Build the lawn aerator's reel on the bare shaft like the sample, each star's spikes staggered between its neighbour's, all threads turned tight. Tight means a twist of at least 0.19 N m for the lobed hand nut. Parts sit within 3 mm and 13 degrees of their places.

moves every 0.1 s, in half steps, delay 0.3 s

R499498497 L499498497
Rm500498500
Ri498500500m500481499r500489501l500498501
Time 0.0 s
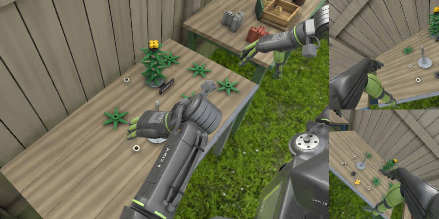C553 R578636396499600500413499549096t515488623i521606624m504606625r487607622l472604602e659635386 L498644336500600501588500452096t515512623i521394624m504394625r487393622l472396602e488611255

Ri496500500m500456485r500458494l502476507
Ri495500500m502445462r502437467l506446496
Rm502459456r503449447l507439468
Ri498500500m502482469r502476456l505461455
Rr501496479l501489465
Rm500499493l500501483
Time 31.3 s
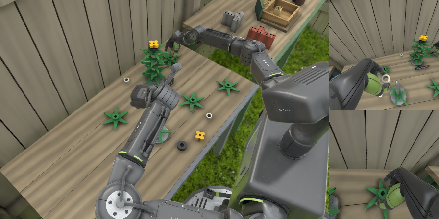C553 R512730520463591482457500590039t515510625i515584625m506544574r490540566l478539560e595671455 L491671391520591536587500451011t515471624i515434625m506455563r490457556l478459551e478635289

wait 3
R507500497500504500500 L507500504
R511506497 L514506511
R509516496500504500500 L524512519
R507522497 L530516523
R502522497 L524518519
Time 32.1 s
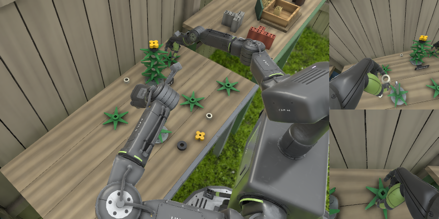C553 R512730520463591483458500591039t515510625i515584625m506544574r490540566l478539560e596671455 L491671392520591536587500451011t515471624i515434625m506455563r490457556l478459551e478636290

R502518497i500499500 L514520508
R500512496t500504500i500495500l501501499 L506522501
R500506496l501500500 L504524498e500508507
R500502496t500504500i500495500 L502524497
Rt500504500i500495500 L502528497
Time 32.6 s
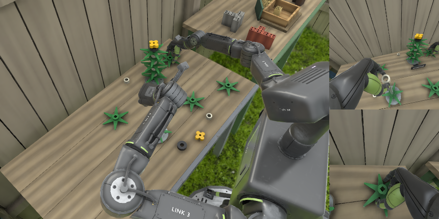C553 R514736520463591483460500591039t515510625i515584625m506544574r490540566l478539560e596674454 L497676397520591535587500451011t515471624i515434625m506455563r490457556l478459551e479637296

Rt500499500i500495500 L501540498
Ri500495500 L501556498
Rt500502500i500498500 L502572497
Rt500507499i501494499m500500499r500501498l500501498 L502582497e498542508
Rt500512499i501491499m500500497r500500497l501500497 L504588498
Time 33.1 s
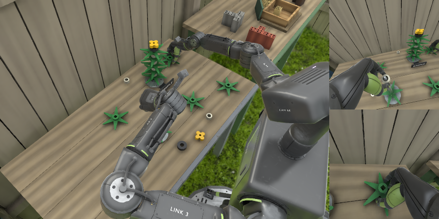C553 R514737520463591483460500591031t515514625i515577625m506544574r490540566l479539560e595674454 L497685397520591536587500451011t515471624i515434625m506455563r490457556l478459551e479642297

Rt500510499l501500497 L504588498
Rt500510499i501489499m500500497r500500497l501500497 L504582498
Rt500510499i501489498m500500497r500500497 L504576498e503546507
Rm500500497l500500498 L504560498
Rt501511499i501490498m500500497r500500497l500500498 L504540498
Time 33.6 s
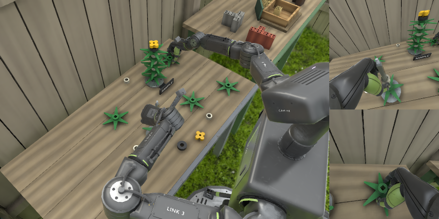C553 R514737520463591483460500591028t515516624i515574625m506544571r490540563l479539557e595675454 L497707397520591535587500451011t514470624i515434625m506455563r490457556l478459551e478655298

L504526498
Rm500500497r500501497l500501498 L504516498t501494498i501507498
L502510497t500498500i500503500
Rm500500497l500501498 L501504498t500502500i500499500
L501500498t500504500i500498500
